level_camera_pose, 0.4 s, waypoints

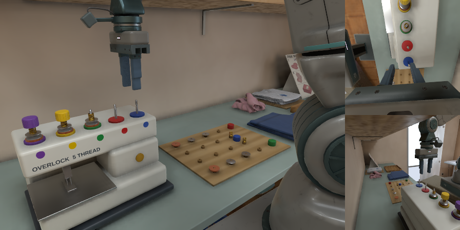R -104 118 569, -1 100 0, -62 0 79, 40. Base. Camera 418, -1 34 94, 100 2 0
R474529392499600500438500579040 B500500500

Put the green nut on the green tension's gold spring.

R507540408499600500438500579040
